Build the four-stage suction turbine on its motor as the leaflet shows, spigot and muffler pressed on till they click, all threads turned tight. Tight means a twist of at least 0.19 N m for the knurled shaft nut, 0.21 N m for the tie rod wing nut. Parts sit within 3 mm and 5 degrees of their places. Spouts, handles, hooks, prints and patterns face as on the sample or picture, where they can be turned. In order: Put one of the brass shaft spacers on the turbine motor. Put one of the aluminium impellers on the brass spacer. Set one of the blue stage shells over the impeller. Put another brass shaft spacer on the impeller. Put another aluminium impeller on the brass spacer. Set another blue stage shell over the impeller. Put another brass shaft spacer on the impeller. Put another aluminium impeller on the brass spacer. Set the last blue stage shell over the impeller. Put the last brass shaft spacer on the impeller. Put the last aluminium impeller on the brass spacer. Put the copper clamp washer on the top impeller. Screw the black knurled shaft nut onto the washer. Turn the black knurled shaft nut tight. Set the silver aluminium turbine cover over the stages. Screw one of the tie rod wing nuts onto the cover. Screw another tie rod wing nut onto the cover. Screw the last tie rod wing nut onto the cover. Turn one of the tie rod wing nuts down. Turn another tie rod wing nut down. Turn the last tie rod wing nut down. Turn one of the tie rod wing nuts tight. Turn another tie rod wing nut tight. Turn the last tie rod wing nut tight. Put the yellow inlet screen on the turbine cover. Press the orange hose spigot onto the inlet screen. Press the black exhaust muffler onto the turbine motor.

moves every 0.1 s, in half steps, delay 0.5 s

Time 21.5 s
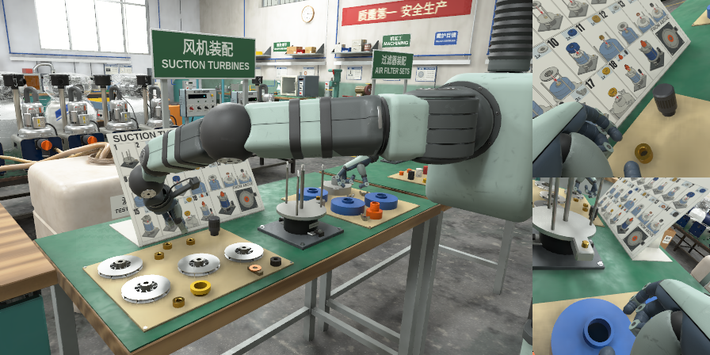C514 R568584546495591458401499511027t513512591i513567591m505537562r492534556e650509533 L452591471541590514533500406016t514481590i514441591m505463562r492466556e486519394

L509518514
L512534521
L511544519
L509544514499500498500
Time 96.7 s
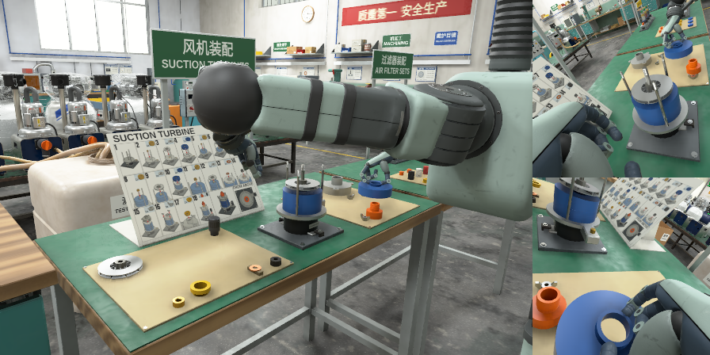C514 R586581550495591458401500511020t513516591i514561591m505538553r492534548e663508529 L496555462543590500496502400016t514481591i514440591m506463562r492467555e488505372

R433436444 L444558427500496500500
R433436444500498500500 L443556428500494500500
R431440443 L444556427498496501500
R430446441498498501500e440476503 L446554428498498501500
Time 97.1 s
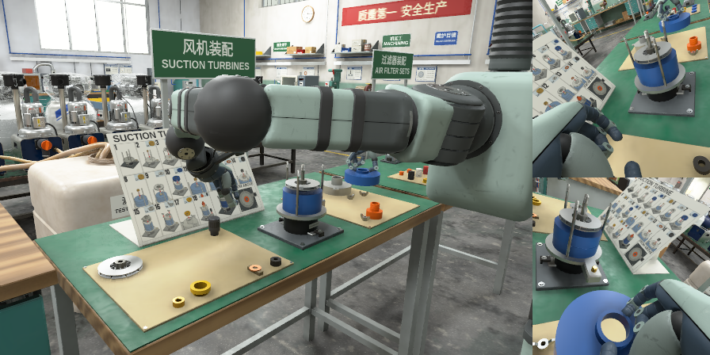C514 R571568538495591459401499510020t513516591i514561591m505538553r492535548e660503529 L483567447543590501500501400016t514481591i514440591m506463562r492467555e490508363

R426456439498498501500e434482502 L452550436
R423466436 L460542445
R421476436501498502500 L471532459
R421484436 L481520474
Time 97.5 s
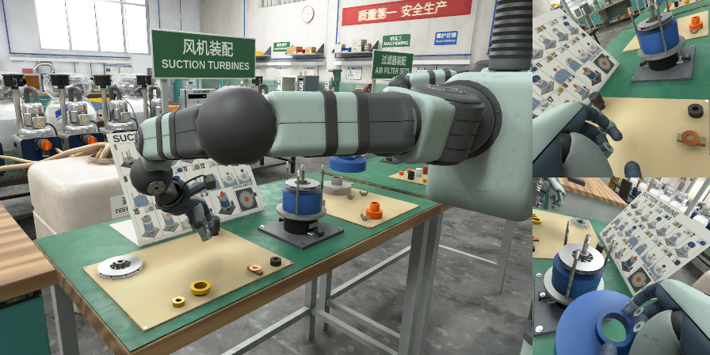C514 R557555526496591459400499509020t513516591i514561591m505538553r491536547e652497530 L471579432543590502503501400016t514481591i514440591m506463562r492467555e491511358

R429494439 L493508488
R441500448 L499500496
R458502465
R475502476
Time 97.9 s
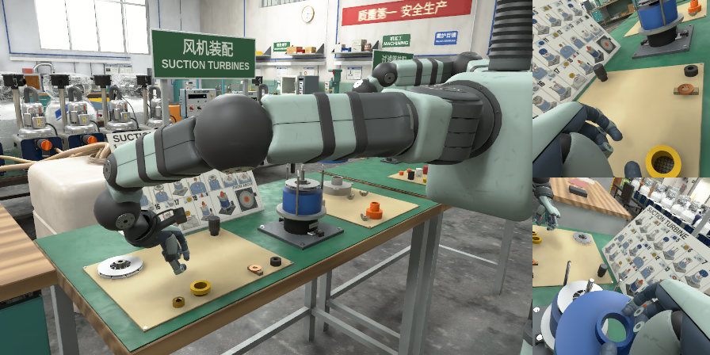C514 R541546513496591458400499508020t513516591i514561591m505538553r491536547e639492530 L461589419543590502504500400016t514481591i514440591m506463562r492467555e491514361

R488500489
hold
hold
hold
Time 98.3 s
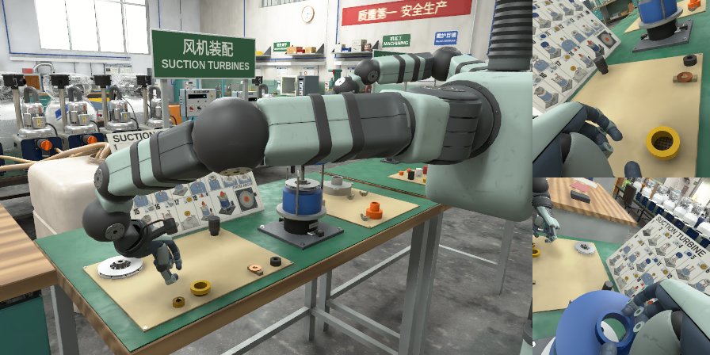C514 R526546501496591458400499507020t513516591i514561591m505538553r491536547e624489528 L459592417543590502504500400016t514481591i514440591m506463562r492467555e490515362

hold
hold
R506498501 L506498501
L507498502
R506498501
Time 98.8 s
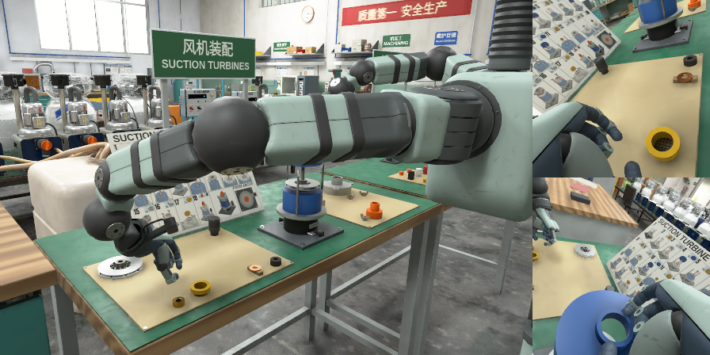C514 R523546499496591458400499507020t513516591i514561591m505538553r491536547e619489527 L459591417543590502504500400016t514481591i514440591m506463562r492467555e490515362

hold
L503498500
hold
R503502500497500500500
R504506502494500499500
R505510503493500498500
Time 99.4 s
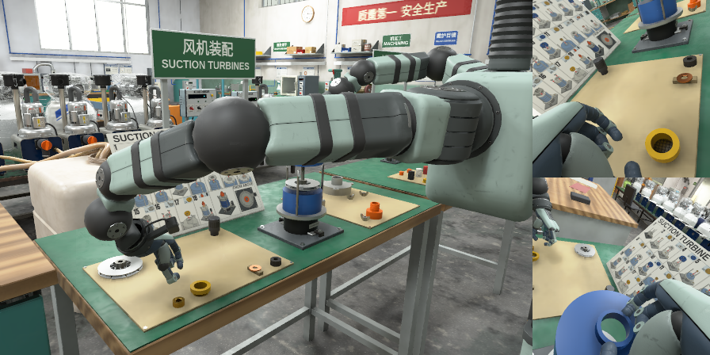C514 R523546500496591458400499507020t513516591i514561591m505538553r491536547e620489527 L460591417543590502504500400016t514481591i514440591m506463562r492467555e490515362

R504510502
R503508500
R502506499
R503506500
R503508500
